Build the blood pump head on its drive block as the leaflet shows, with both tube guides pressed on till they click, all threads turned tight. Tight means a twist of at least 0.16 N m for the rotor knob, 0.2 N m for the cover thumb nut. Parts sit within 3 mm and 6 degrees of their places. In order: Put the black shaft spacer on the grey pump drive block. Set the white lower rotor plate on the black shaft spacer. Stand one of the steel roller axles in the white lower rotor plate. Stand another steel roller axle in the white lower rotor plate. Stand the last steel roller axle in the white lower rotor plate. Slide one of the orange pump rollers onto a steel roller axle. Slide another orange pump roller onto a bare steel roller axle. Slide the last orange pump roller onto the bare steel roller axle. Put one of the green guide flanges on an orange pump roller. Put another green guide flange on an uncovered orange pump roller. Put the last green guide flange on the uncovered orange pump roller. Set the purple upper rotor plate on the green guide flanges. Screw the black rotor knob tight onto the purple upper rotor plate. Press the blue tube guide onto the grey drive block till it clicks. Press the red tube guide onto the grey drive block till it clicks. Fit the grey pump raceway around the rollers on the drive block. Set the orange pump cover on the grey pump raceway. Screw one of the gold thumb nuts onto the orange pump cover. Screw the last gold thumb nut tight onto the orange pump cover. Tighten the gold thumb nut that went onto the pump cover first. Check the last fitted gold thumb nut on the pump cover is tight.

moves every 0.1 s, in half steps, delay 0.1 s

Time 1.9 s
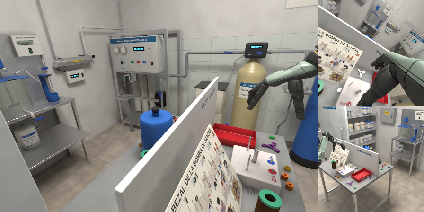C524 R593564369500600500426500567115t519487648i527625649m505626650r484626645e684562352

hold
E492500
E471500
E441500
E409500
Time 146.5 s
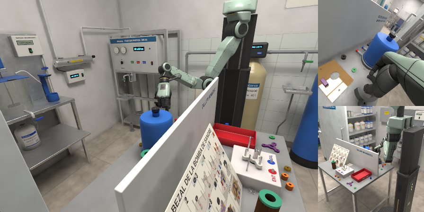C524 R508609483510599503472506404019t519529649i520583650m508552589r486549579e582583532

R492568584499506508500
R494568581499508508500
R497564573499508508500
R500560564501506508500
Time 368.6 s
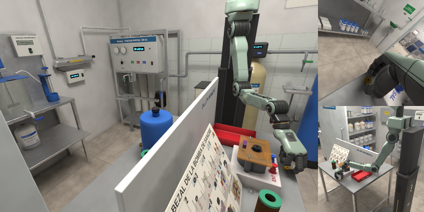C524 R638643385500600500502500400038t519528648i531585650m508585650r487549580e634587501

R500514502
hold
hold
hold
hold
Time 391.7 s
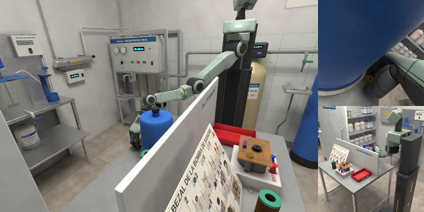C524 R465645442500600500440500420038t519527649i531584650m508584650r487549580e556579506

Ri500496500m500495500
Rt500505500i500496500m500495500
Rt500505500i500496500m500495500
Rt500505500i500496500m500495500
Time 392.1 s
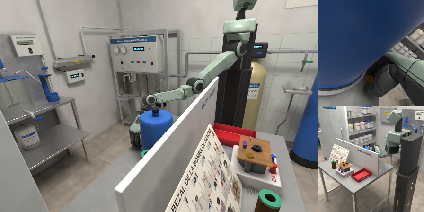C524 R465645442500600500440500420030t520531649i531580650m508578650r487549580e556579506

Rt500505500i500496500m500495500
Rt500506500i500496500m500495500
Rt500506500i500496500m500494500
Rt500502499i500495500m500500499
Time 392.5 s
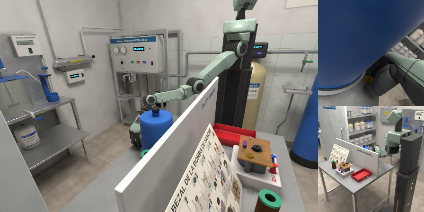C524 R465645442500600500440500420021t520534649i531575650m508573650r487549580e556579506

Rt500504499i500499500m500498499
Rt501514496i499496498m500495497r500500498
Rt502524493i498493497m500490496r500500496
Rt503529491i498489496m499488495
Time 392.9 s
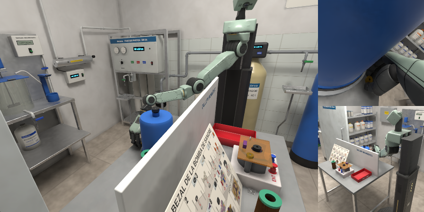C524 R465645442500600500440500420018t520535649i531573650m508571650r487549579e556579506

Rt502526491i498488496r500500496
Ri498487496m499488495r500500497
Rr500500497
Rr500501497
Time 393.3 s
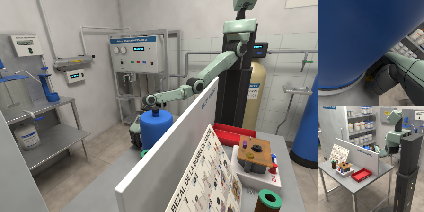C524 R465645442500600500440500420015t520538649i531574650m507570650r487549574e556579506

hold
R500500500i498487495r500501497
R500492500e500488500
R500476500r500501497e500474500
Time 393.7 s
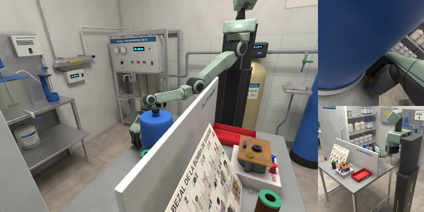C524 R465645442500600500440500420015t520538648i531574650m508570650r487550571e556579506

R500460500e500464500
R502452500e502462500
R502448500e502460500
R500452500e500458500
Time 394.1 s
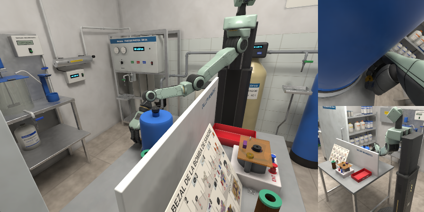C524 R465637442500600500440500420015t520538648i531573650m508570650r487551568e557572507

R500460500e498458500
R500462500e500460500
R500460500e500460500
R500460500e500460500
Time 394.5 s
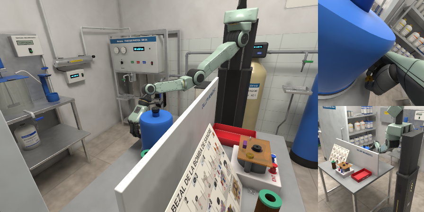C524 R465627442500600500440500420015t520538648i531573650m508570650r487551568e557563507

R500460500e500460500
R500462500e500460500
R500460500e500460500
R502462500e500460500
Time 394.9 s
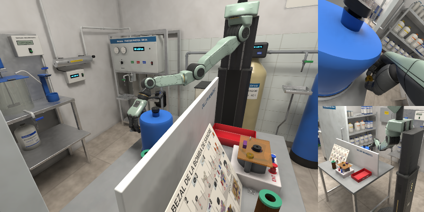C524 R465618442500600500440500420015t520538648i531573650m508570650r487551568e557554507

R502458500e500460500
R500460500e500460500
R500470500e498460500
R500482500e498468500
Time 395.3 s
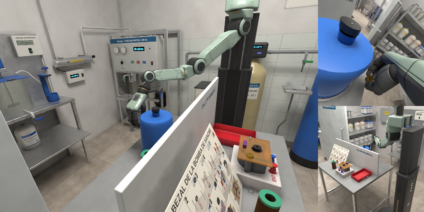C524 R465609442500600500440500420015t520538648i531573650m508570650r487551568e557545507

Re500484500
hold
Rt501524492r499501499
hold
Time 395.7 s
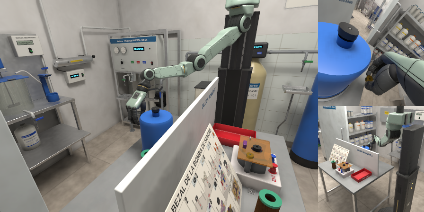C524 R465607442500600500440500420015t520538648i531573650m508570650r487551568e556540506

hold
R500482500
R500462498
R499442494500502498500
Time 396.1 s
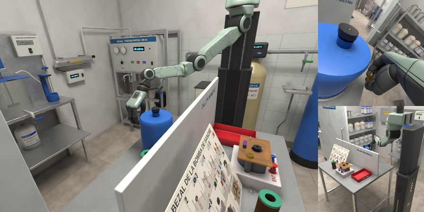C524 R465606442500600500440500420015t520538649i531573650m508570650r486552567e557541506

R501430490502502498500
R506414483506504497500
R513406474507504495500
R532408464509502495500
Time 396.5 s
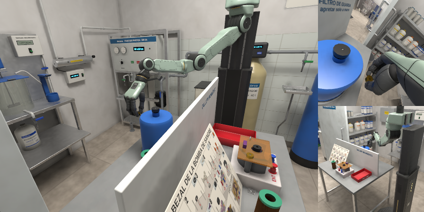C524 R466591440501600502439502421015t520538649i531573650m508570650r486552567e556539505

R551420456511500493500
R569438450513500490500
R581452448515498490500
R586464448515496492500
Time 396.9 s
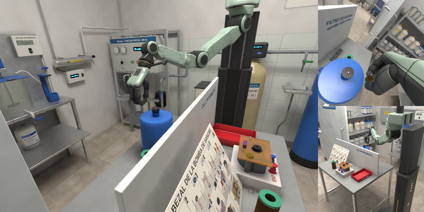C524 R476573431506599509438511422015t520538649i531573650m508570650r486552567e558535496

R588470447513496492500
R591472449511494493500
R593470451511494493500
R593470453509496495500
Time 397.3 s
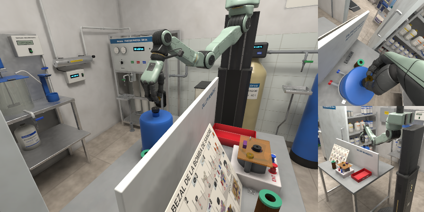C524 R496566420510598519442522422015t520538649i531573650m508570650r486552567e565535487

R591466453508496497500
R591466455506496497500
R593468455502496498500
R596476457500494500500
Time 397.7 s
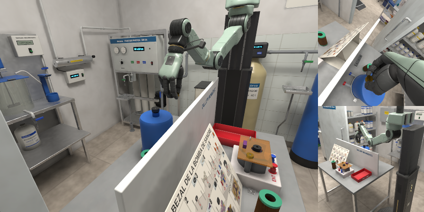C524 R517558410512596525444527422015t520538649i531573650m508570650r486552567e574535478

R598482460500494502500t500524492i497486495m500489495
R601496468498496504500
R602512476496498504500
R599530484495498505500
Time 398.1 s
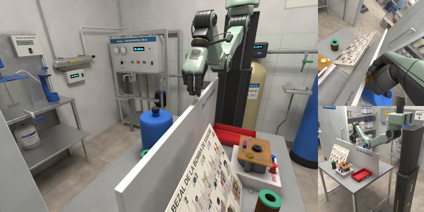C524 R538554401508597524447525419015t519538649i531573650m508570650r486552567e585540473

R596544491493498507500
R590556497493498507500
R587562502493498505500
R583566502491498505500
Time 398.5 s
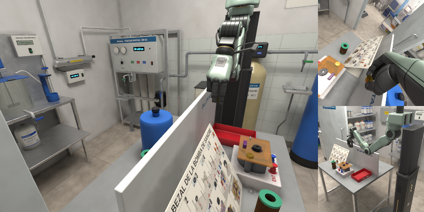C524 R560564399503598519446518417015t519538649i530573650m508570650r486552567e601555476

R581568503488498503500
R579570505488496501500
R577572507488496501500
R578572511486496500500
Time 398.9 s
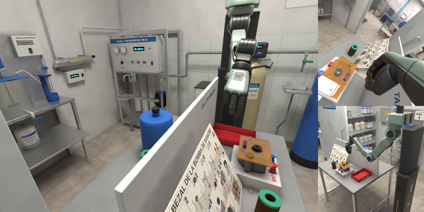C524 R578579399499599511448509415015t519538649i530573650m508570650r486552567e614569487

R576570513486496498500
R568566514488496497500
R556560516490496499500
R536552512492498499500
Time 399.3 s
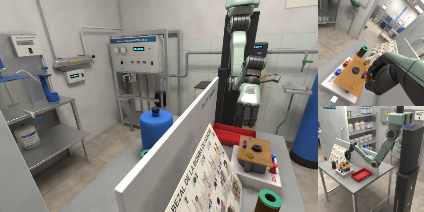C524 R595595401499600500450500413015t519538649i530573650m508570650r486552567e624579503

R517542506
R506524501t502525492
hold
hold
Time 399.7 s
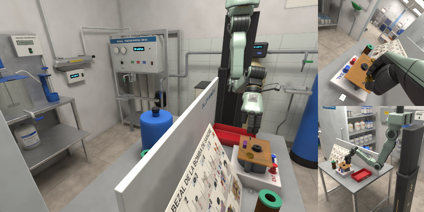C524 R600604403500600497451497413015t519538649i530573650m508570650r486552567e627583510

hold
R500504502
R500510502502498500500
R500516500
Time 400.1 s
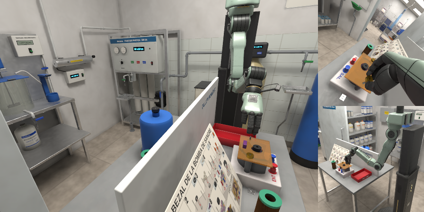C524 R600605403500600497451497413015t519538649i530573650m508570650r486552567e627583510

R500516500
R500514502
R500508500
R500506500
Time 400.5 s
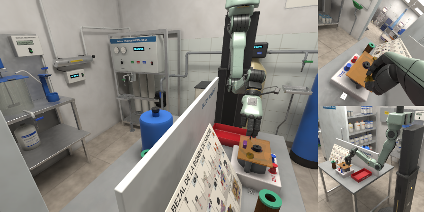C524 R600608403500600498452498412015t519538649i530573650m508570650r486552567e628583511

R500508500
R500510500
R500510500
R500508500
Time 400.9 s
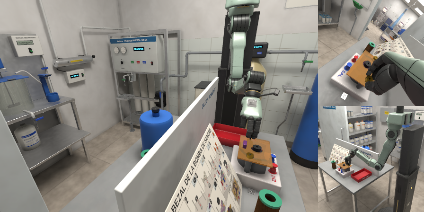C524 R600610403500600498452498412015t519538649i530573650m508570650r486552567e628583512

R500508500t503525492
hold
R500502500500506500500
R502500500500530498500
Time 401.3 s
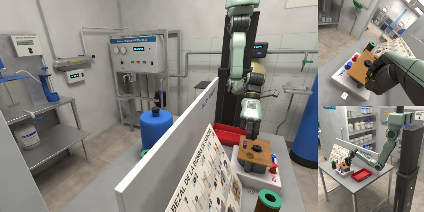C524 R600611403500600498451498413015t519538649i530573650m508570650r486552567e628583512

R502500502500554498500
R502500500500566500500
R502500500500572500500
R502500500500574498500
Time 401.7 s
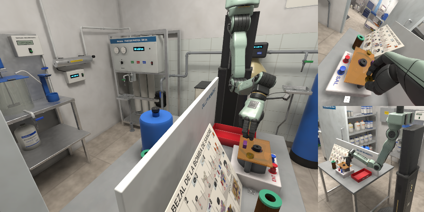C524 R600612403500600497420498440015t519538649i530573650m508570650r486552567e630582509

R502500500500576498500
R502500500502580498500
R502500498502584498500
R502500498502562500500
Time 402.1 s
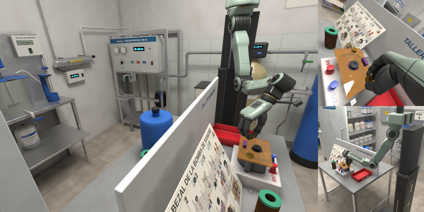C524 R600612403500600497400500496015t519538649i530573650m508570650r486552567e633577496

R502498500502526500500
hold
hold
R496500500t503518495i499490497m499492497
